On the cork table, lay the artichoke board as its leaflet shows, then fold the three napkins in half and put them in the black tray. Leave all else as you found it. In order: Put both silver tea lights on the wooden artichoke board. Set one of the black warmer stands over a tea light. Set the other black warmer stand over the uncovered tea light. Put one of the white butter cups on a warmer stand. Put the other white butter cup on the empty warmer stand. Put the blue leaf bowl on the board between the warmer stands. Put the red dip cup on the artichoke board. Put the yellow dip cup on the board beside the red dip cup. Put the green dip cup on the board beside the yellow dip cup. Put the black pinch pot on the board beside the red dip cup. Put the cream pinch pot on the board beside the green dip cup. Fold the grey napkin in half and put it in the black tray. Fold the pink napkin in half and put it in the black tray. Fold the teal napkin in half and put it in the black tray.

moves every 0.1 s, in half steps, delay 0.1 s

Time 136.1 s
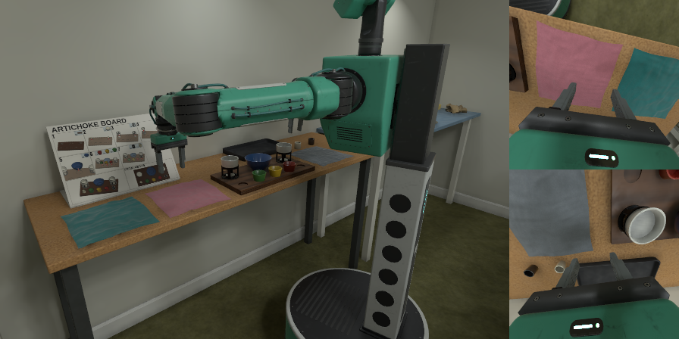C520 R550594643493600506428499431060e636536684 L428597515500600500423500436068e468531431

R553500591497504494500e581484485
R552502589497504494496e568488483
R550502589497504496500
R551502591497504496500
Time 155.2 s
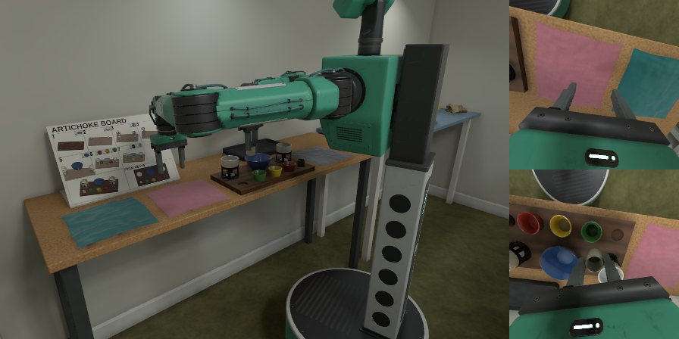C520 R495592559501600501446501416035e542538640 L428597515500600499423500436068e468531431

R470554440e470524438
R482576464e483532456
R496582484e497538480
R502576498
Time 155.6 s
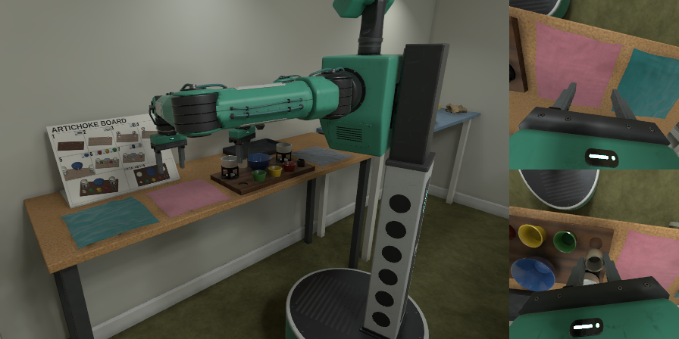C520 R488601546500600500445500416035e535543626 L428597515500600500423500436068e468531431

R504558501
R502540502
R502520500
hold
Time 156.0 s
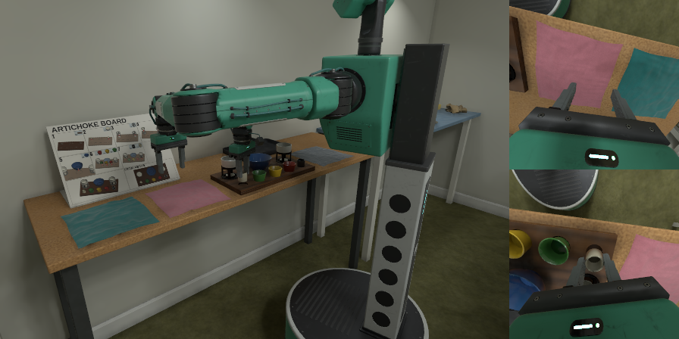C520 R488614545500600500445500416035e536550625 L428597515500600500423500436068e468531431

hold
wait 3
R504500501
R505500503
hold
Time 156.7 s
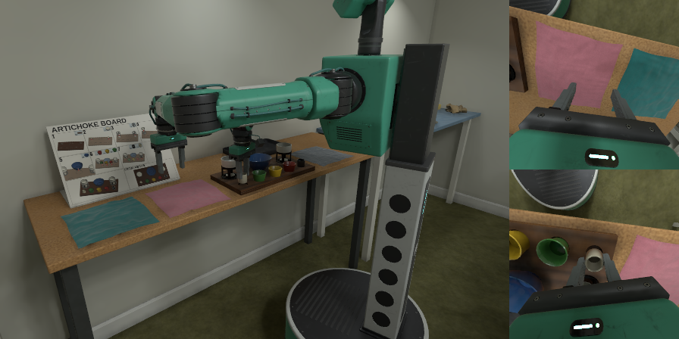C520 R488615545500600500445500416035e536551625 L428597515500600500423500436068e468531431

hold
hold
R504508499
R504514499
R504516499
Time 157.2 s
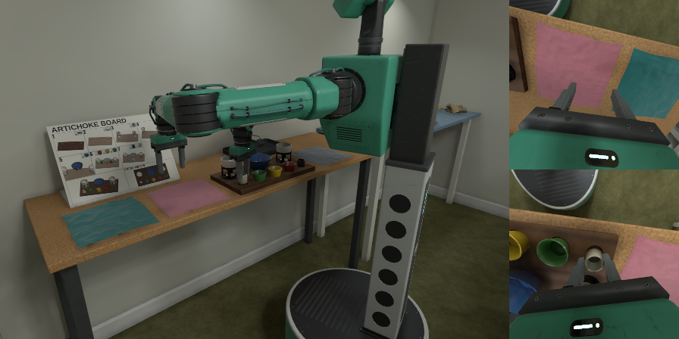C520 R488616545500600500445500416035e536551625 L428597515500600500423500436068e468531431

R502514500
R502512500
R502508502
R502504502
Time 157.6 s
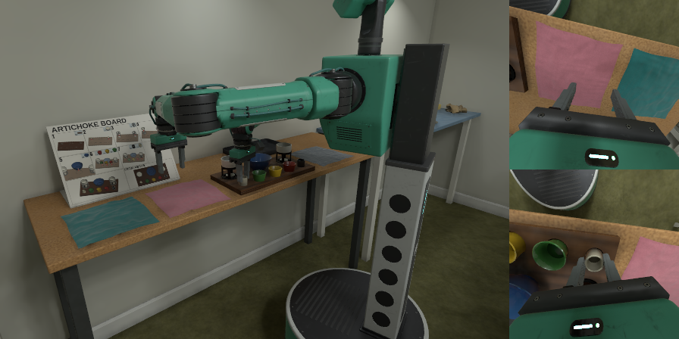C520 R488618545500600500445500416035e536553625 L428597515500600500423500436068e468531431

hold
R502502500
hold
R502502500500500500511
hold
R504500501
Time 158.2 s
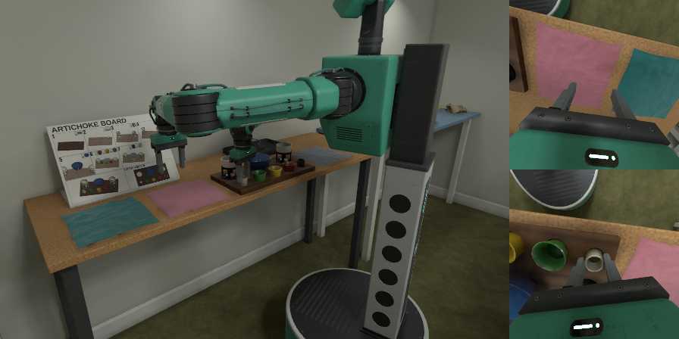C520 R488618545500600500445500416046e536553625 L428597515500600500423500436068e468531431

hold
hold
R502500500
hold
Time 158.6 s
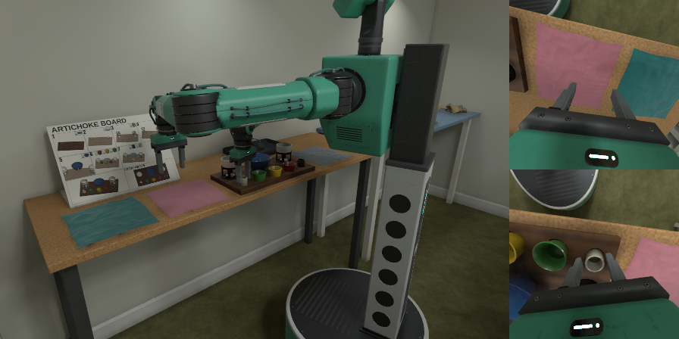C520 R488618545500600500445500416046e536553625 L428597515500600500423500436068e468531431

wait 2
R502490500 L507500503502506500497
R502478500 L511500506502510500500
R502466500 L516500510500512500500
R502456502e494470503 L519498515500514502500
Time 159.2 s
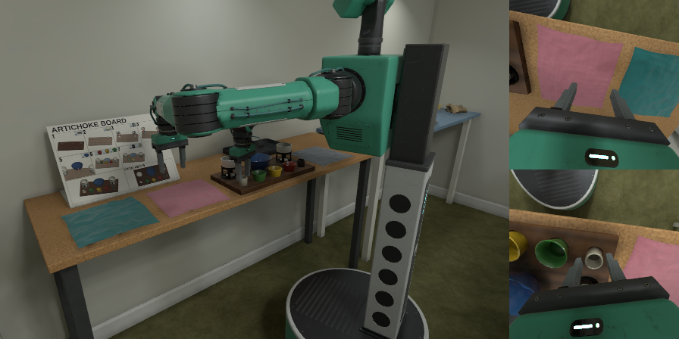C520 R488614545500600500445500416046e536551625 L430597516500600500420500441065e468531431

R502444502e495464505 L523498521500516502500
R502434502e495460505 L530498524500518500497
R507428503500494500500 L537498527498520500500
R509426509500488500500 L539496532500520500497
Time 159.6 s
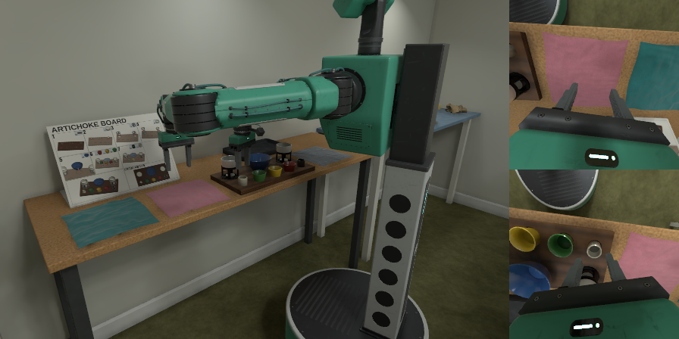C520 R488601546500600500447500416046e535543627 L435597521500600500413500451062e466531433

R520438525500484500500 L544496538500522500500
R531452544500480500500 L549496541500522500500
R541474558500476500500 L555496544500524500500
R546490564500472500500 L560496549500524500496e483496535
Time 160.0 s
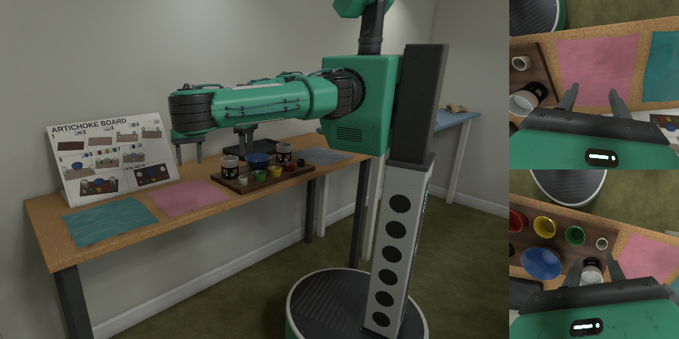C520 R492591552499600500457500410046e537538632 L443596528500600500407500464059e465532437

R549498565500470500500 L565496553500524500500e480492544
R549500565500468500500 L569496556500524500500
R549502565502468498500 L574496559500526500500
R549500565502466498500e550486561 L577494563500526500497
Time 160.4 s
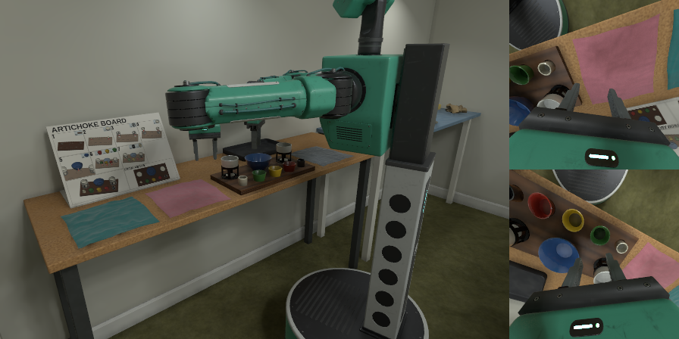C520 R502590565499600500478499402046e546538646 L457595539500600500402500481055e461531445

R549500567500464500500 L579494565500526500500
R547500568500464500500 L581494564500526500500
R549500565500464500500 L581494564500526500500e480492580
R549500565500462500500 L579496565500526500497
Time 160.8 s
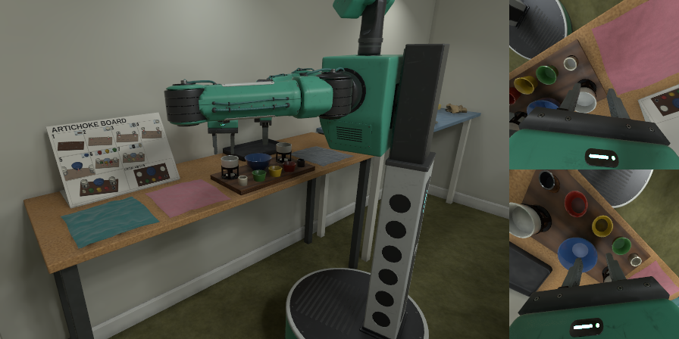C520 R512590579499600500504500400046e557536658 L473593552499600500400499500052e457531459

R549500565500462498500 L579496565500524500500
R547500566500462498500 L581494564500524498500
R549502565502462500500e574488547 L579494563500524498500
R549502565502464500500 L577494563500524500497
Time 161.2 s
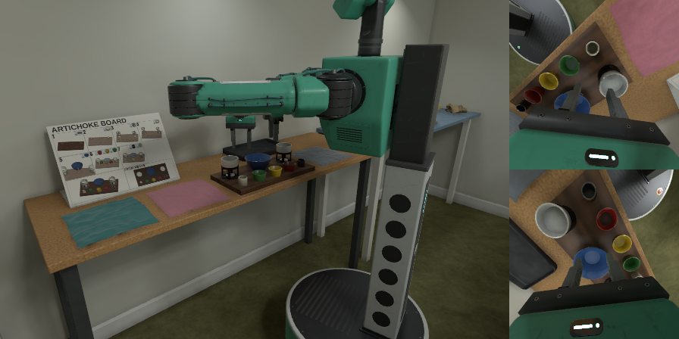C520 R521590593500600499531500405046e572536669 L489592566500600500402500518049e454531477

R549500565500464500500 L574496559502524500500
R549502565500464500500 L569498556502524500500
R547500566500466500500 L563496551500522500500
R546500564502468498500 L558496546500520500500
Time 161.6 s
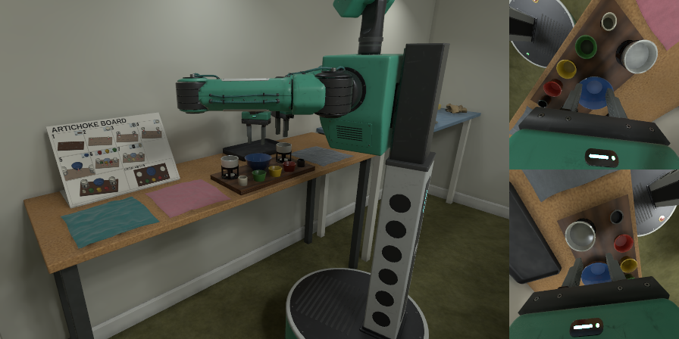C520 R531589607499600500555500416046e589534678 L504591578500600500406500535046e455531496

R547500566502468498500 L553498540500520500500
R546500564500470500500 L548498537502518500500
R543500558500472500500 L541498532502518500500e516490552
R541500552500476500500 L537498529500516500500e515490546
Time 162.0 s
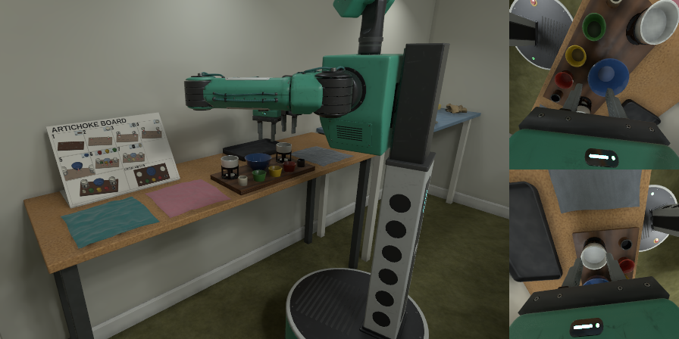C520 R540589621500600500572500431046e607534683 L514590587500600500412500547046e458531511

R533500543500478500500 L530498524500514500500
R528500536500480500500e553488504 L527498520500512500500
R520500527502488500500 L523500515502508500500
R513500518502496500500 L518500509
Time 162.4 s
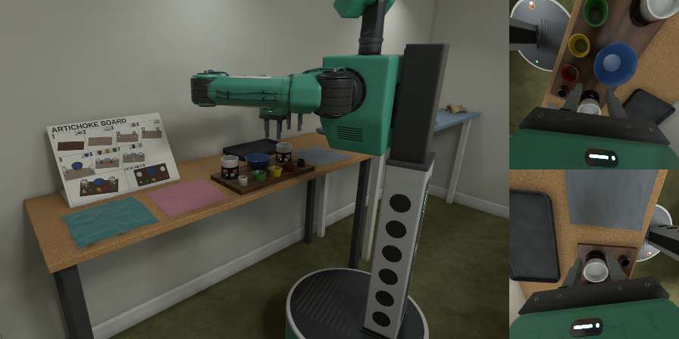C520 R547589631500600499582500443046e622533685 L520590592500600499417500556046e461530520

R507500507
L502500500500500500500
hold
R500502498
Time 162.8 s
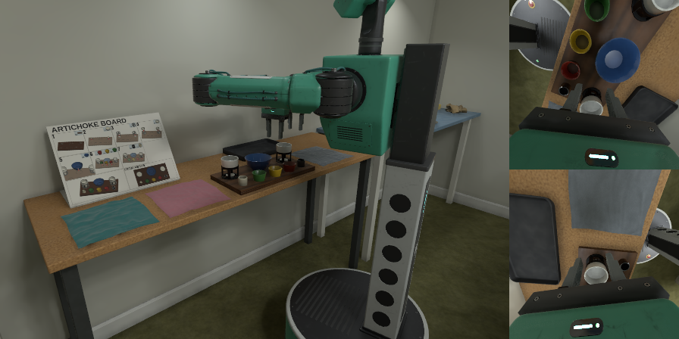C520 R548589632500600500582500443046e625532685 L522590593500600500418500557046e462530522

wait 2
R499502496
R499502494
hold
R499500496
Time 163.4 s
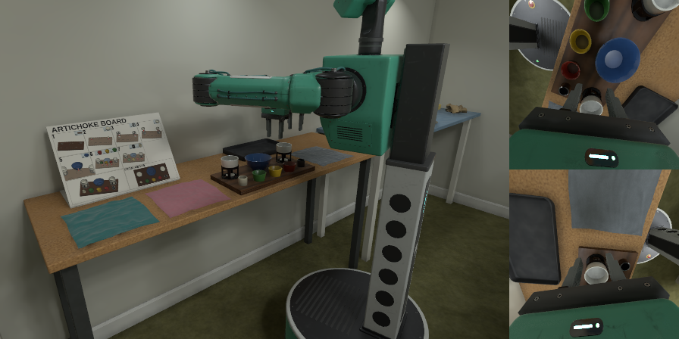C520 R548589632500600500582500443046e625532685 L522590593500600500418500557046e462530522

hold
hold
B500497495
B499487482
B497473464
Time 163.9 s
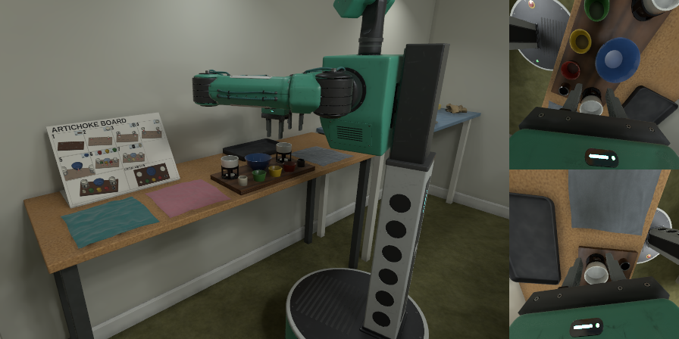C520 R549589633500600500582500442046e629532686 L523590594500600500418500557046e463530527

B496460449
B495453439
B494452436
B494456440
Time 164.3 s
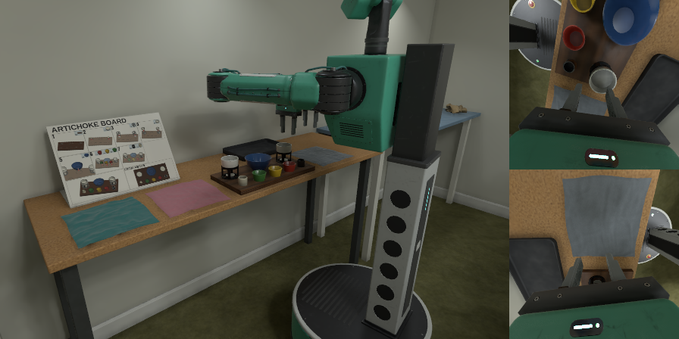C520 R578589653500600500572500430046e668532693 L547590619500600500428500569046e478530563

B496465452
B498477469
L491502493
hold
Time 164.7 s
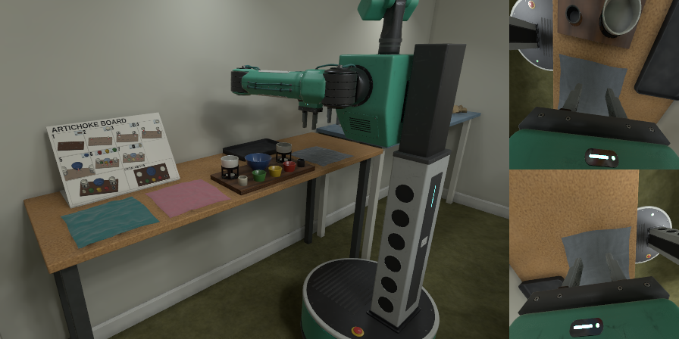C520 R603589665499600500563500422046e690532694 L567589634499600500436500577046e489530582

hold
hold
hold
hold
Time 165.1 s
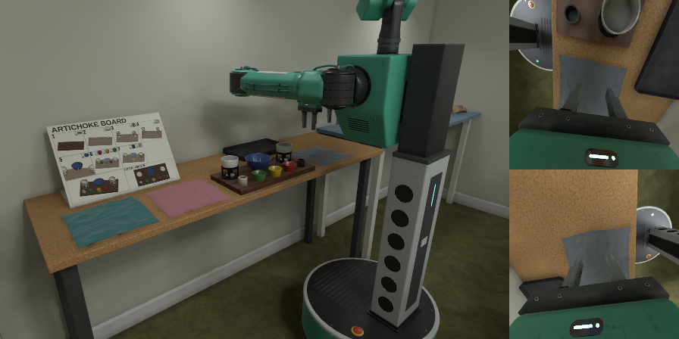C520 R601589664500600500563500422046e690532694 L566590634500600500436500577046e489530582

hold
hold
hold
hold
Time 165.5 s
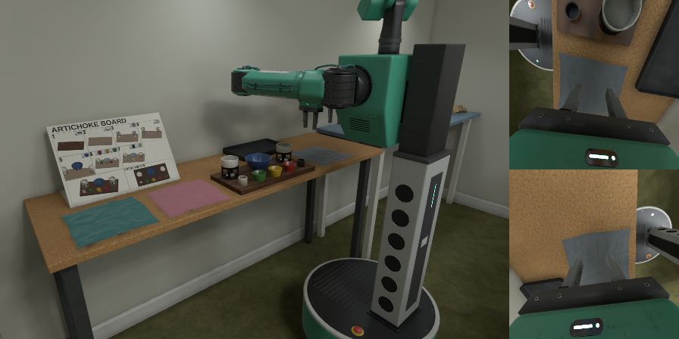C520 R602589665500600500563500422046e691532694 L567590634500600500437500577046e489530582

R502512498 L502512498
R499526496 L500526498
R499542496 L497544496
R497552496 L497556496
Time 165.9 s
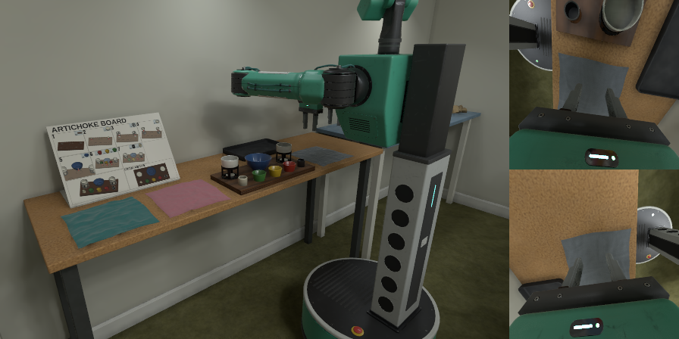C520 R602593664500600500563500422046e690534694 L567593634500600500437500577046e489533582

R497564494 L499568494
R497574494 L499576496
R499578494 L499582496
R499576496 L497580496e506538499
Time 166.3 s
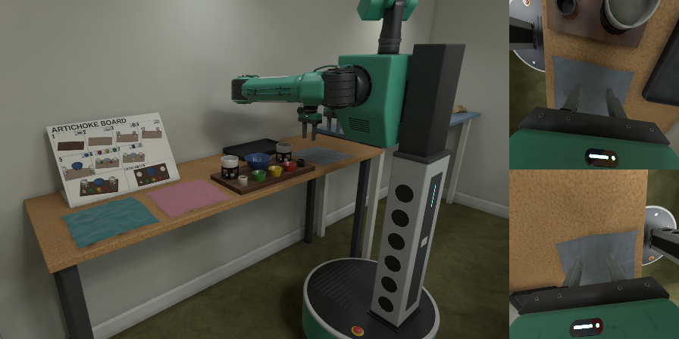C520 R602604664500600500563500422046e689539694 L566605634500600500437500577046e490539582

R499566496 L497568496e506532499
R499556496 L499556496e504522499
R499540496 L499544496e504520499
R499528496 L500530498
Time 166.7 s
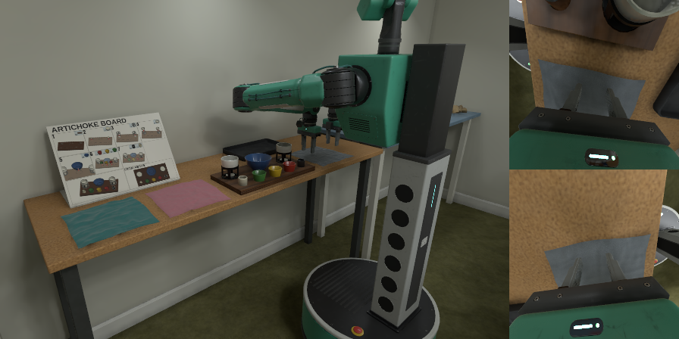C520 R601618664500600500563500422046e688546693 L566620634500600500437500577046e491547582

R499514496 L499516496
hold
hold
hold
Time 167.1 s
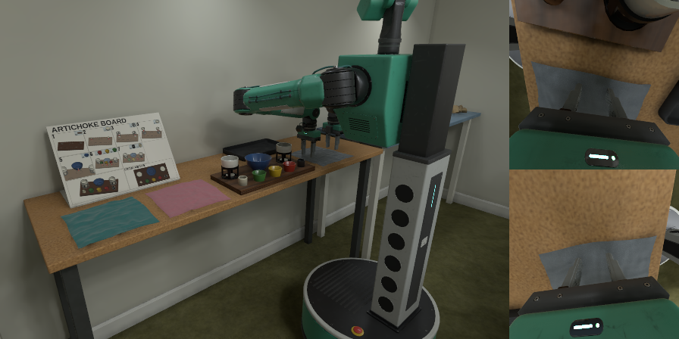C520 R601622663500600500563500422046e687547693 L566624633500600500437500577046e491549582

hold
R500508498 L500508498
R502516498e494498501 L502516498
R502520498 L502520500
R500518498 L502518500
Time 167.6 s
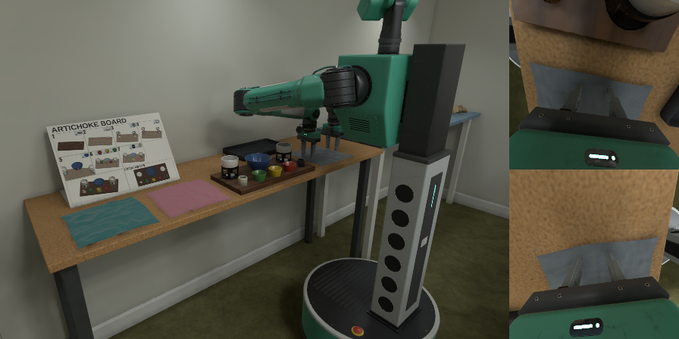C520 R601624663500600500563500422046e687548693 L566625633500600500437500577046e491550582

R502518498 L502516500
R502514498 L502514498
R502510498 L500510498
R500506498 L500506498
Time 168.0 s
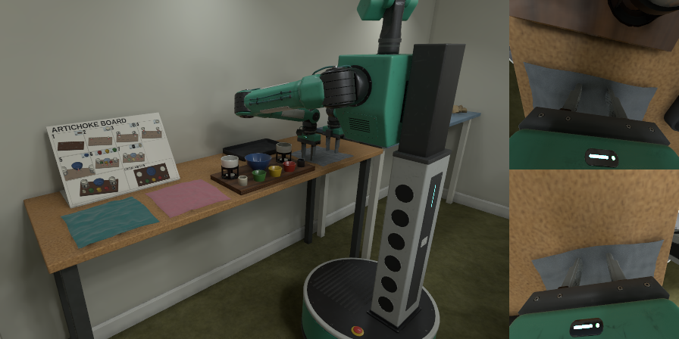C520 R602627663500600500563500422046e687549693 L567628634500600500437500577046e492552582

R500504498 L500506498
hold
hold
R500504498500500500495 L500506498500500500494
hold
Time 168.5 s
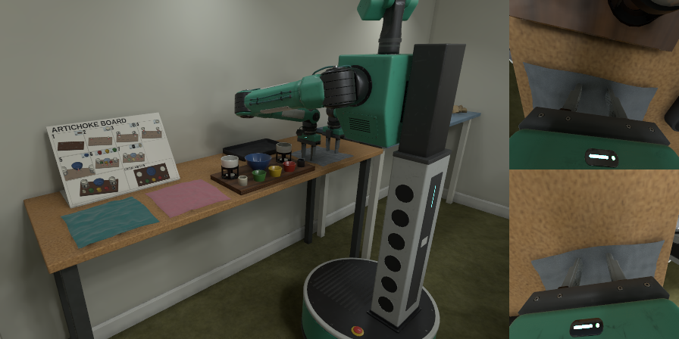C520 R602627663500600500563500422046e687549693 L567628634500600500437500577046e492552582

hold
hold
R500504498500500500493 L500506498500500500494
hold
hold
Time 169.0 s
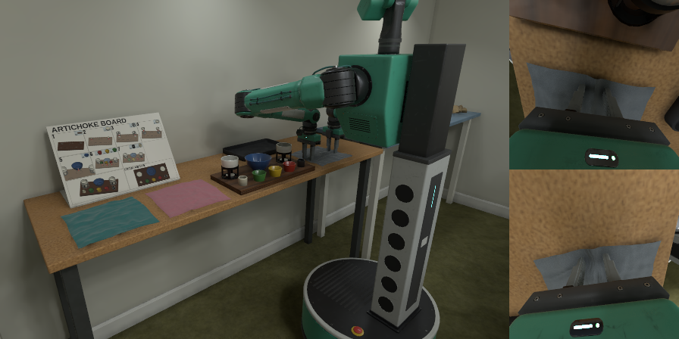C520 R602627663500600500563500422034e687549693 L567628634500600500437500577035e492552582

hold
R500504498500500500494 L499506496500500500493
hold
hold
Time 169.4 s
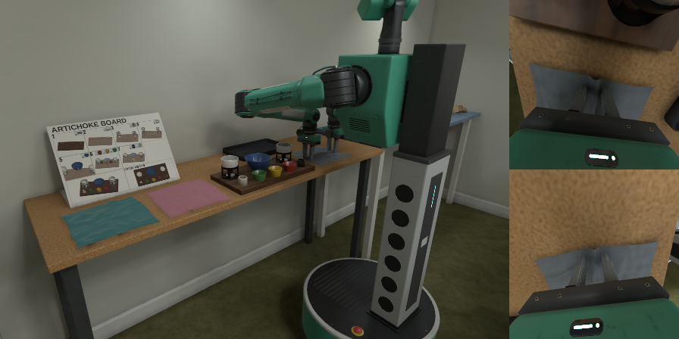C520 R602627663500600500563500422029e687549693 L567628634500600500437500577029e493552582

hold
R500504498500500500494 L500506498500500500494
hold
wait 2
R500504498500500500493 L500506498502500500493
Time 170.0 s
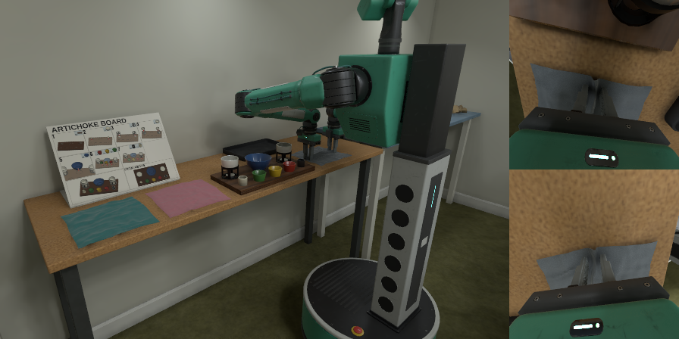C520 R602627663500600500563500422023e687549693 L567628634499600500437500577023e493552582

hold
hold
hold
R500504498500502500494 L499506496500500500494
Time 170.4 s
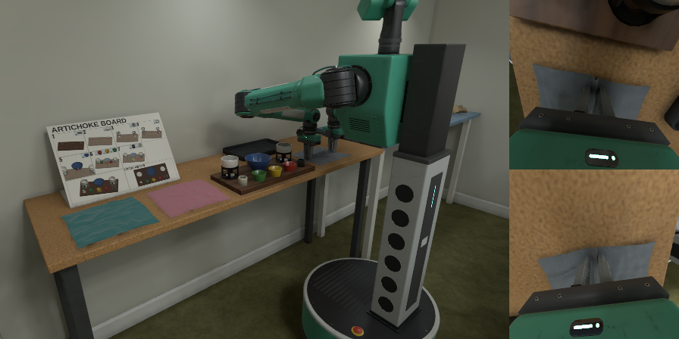C520 R602627663500600500563500422016e687549693 L567628634500600500437499577016e492552582

hold
hold
hold
R500504498500500500497 L500506498500500500496
R500504498500500500497
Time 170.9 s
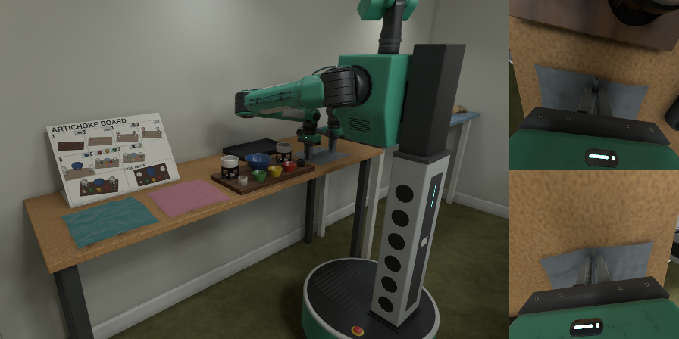C520 R602627663500600500562500422011e687549693 L567628634500600500437499577011e492552582

R500504498502500500497
hold
L500506498500500500495
hold
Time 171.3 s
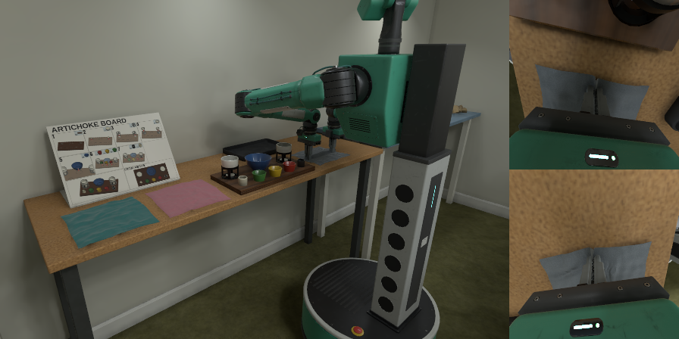C520 R602627663500600501562501422002e687549693 L567628634499600500437500577004e493552582

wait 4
R500498498 L499500496
R500494498 L499494496
R500486498 L500486498
R502478498 L500480498
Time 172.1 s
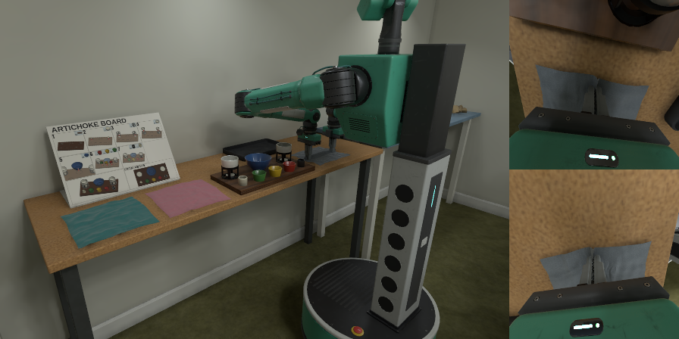C520 R602627664500600500562501422002e687549693 L567628634499600500437500577002e492551582

R502472498 L499474496
R500470498 L499470496
R500466498 L500464498
R500460498 L500460498
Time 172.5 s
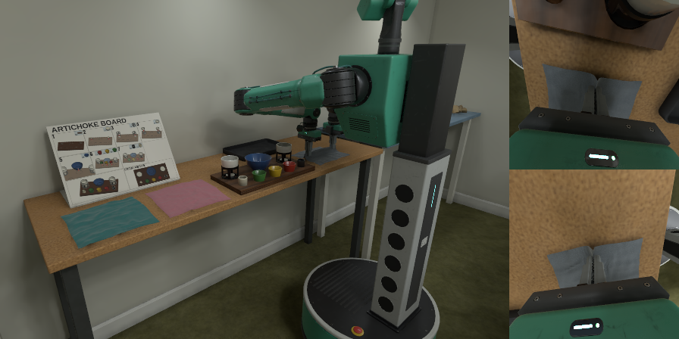C520 R602621663500600501562501422002e688546693 L567622634499600500437500577002e492549582

R499456496 L499458496
R499456496 L499456496
R500456498 L500456498e494468501
R500456498 L500456498e496466503
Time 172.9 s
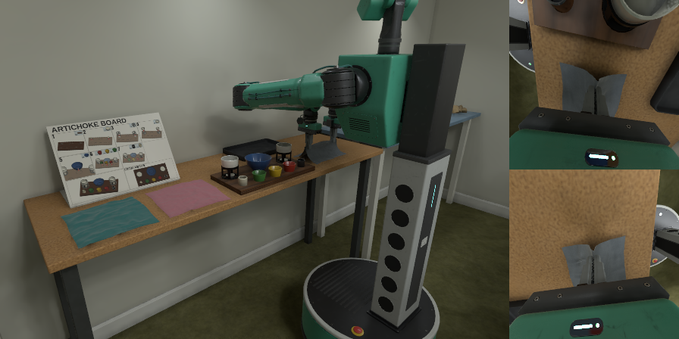C520 R602612663500600501562501422002e689543693 L567613634499600500437499577002e491544582

R502458498 L500456498
R500456498 L499458496
R500456498e503472504 L499458496
R500458498 L499458496
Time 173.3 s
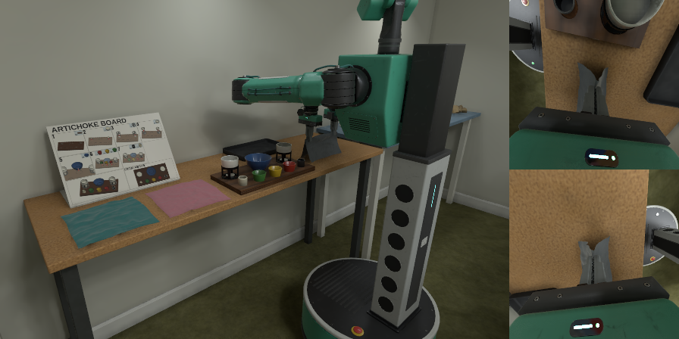C520 R602603664500600501562501422002e690539694 L567604634499600500437500577002e490538582

R502464498 L499462496
R502468498 L500466498
R500472498 L499472496
R500476498 L499478496
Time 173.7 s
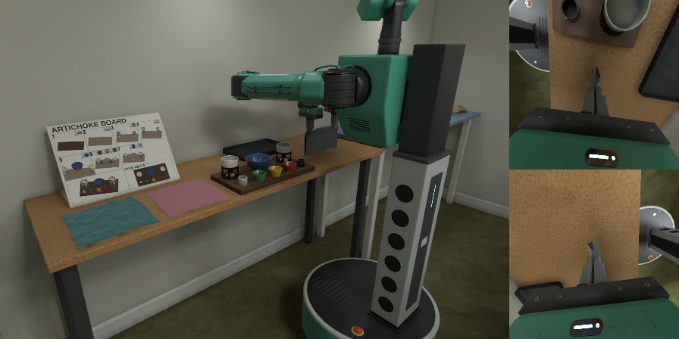C520 R602595664500600501563501422002e690535694 L567596634499600500437500577002e489534582

R500482498500500500500 L499484496
R500488498 L500488498
R500494498
hold
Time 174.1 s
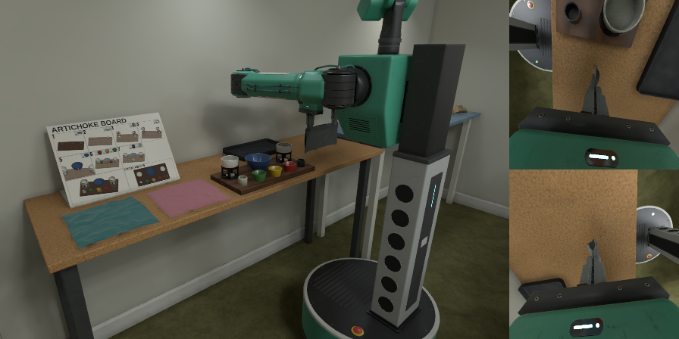C520 R602590664500600500563501422002e690533694 L567592634499600500437500577002e489531582

hold
hold
hold
hold
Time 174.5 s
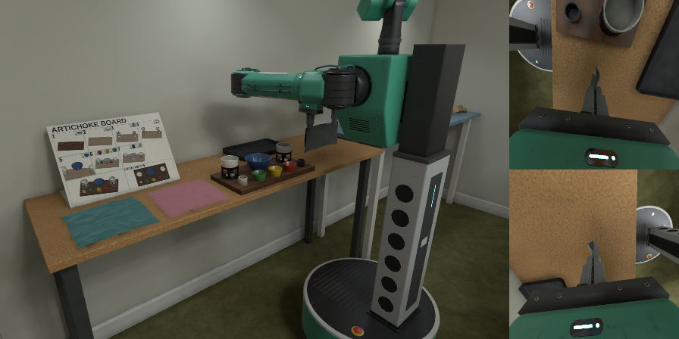C520 R602590664500600500563501422002e690533694 L567591634499600500437500577002e489531582

hold
hold
hold
L499500496
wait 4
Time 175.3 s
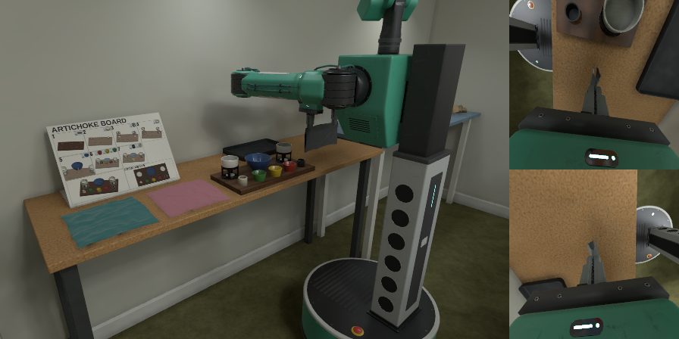C520 R602590664500600500563501422002e690533694 L567591634499600500437500577002e489531582

R498500500 L496500501
R495498505 L493498505
R489494510 L489496510
R486492514 L486494512
R483492519502500502500 L482492517502500502500
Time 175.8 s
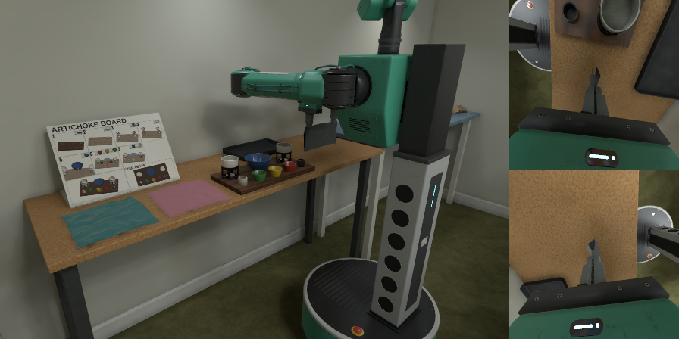C520 R600589665500600500563501422002e689533694 L565591636499600500437500577002e489531582

R479492521505500503500 L477490520505500503500
R473490524507500505500 L471490523507500505500e497480496
R468488527509500507500 L466488526509500507500
R460488528511500506500 L460490527509500507500
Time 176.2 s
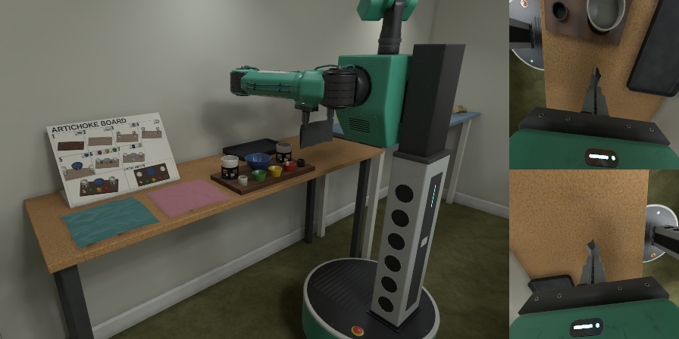C520 R596588670497600503563504422002e687532695 L561589640497600502437496577002e489529581

R454492527511500508500 L453494523509500509500
R445494527511500508500 L443494525511500508500
R439496526511500508500 L437496524512500510500
R435498522511500508500 L432498519512500510500
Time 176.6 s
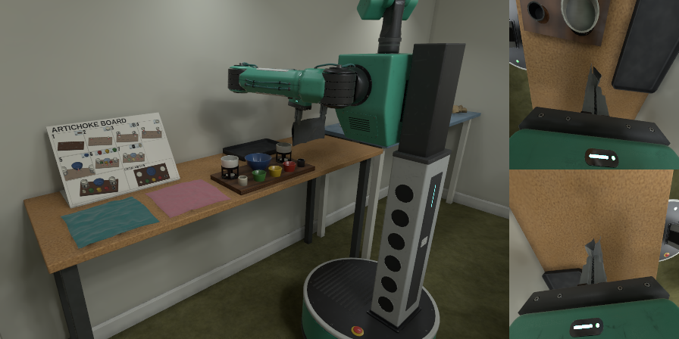C520 R587585676492599509562512423002e681531696 L552587646492599510437488577002e486526578

R434500518514500510500e446494506 L429500515512500510500
R432500517514500510500 L429502513512500510500
R432500517514500510500 L429502511512500510500e481490469
R431502515514500510500 L429502511514500512500
